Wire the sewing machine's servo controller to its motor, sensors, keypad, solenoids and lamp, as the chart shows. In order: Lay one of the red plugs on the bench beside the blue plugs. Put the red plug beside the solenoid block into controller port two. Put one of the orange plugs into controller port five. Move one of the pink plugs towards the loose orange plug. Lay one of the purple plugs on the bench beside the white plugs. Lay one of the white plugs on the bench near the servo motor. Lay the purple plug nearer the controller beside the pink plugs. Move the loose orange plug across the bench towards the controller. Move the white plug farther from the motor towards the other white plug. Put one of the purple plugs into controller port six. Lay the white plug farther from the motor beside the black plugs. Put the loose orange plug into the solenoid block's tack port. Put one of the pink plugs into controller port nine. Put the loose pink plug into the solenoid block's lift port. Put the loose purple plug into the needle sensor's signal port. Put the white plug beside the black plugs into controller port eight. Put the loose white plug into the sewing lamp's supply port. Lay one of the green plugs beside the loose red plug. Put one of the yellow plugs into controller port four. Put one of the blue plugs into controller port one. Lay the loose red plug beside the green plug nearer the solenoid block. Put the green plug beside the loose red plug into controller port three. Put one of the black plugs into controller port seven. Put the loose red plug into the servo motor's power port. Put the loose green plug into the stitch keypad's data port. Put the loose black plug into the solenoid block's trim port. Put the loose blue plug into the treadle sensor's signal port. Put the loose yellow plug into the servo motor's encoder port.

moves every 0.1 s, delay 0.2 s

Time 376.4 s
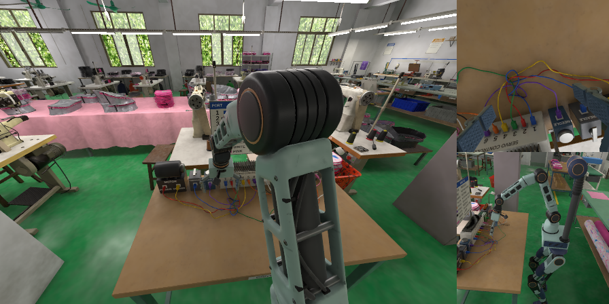C532 R492631377498598517401500488138e517514296 E494532

hold
hold
hold
hold
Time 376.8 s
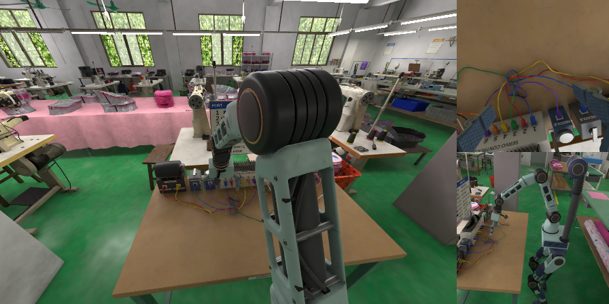C532 R492631377498598517401500488138e517514296 E494532

hold
hold
hold
hold
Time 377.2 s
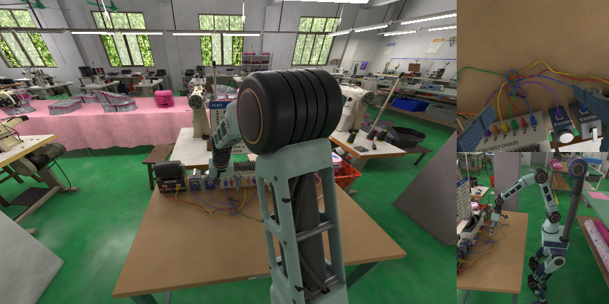C532 R492631377498598517401500488138e517514296 E494532

done
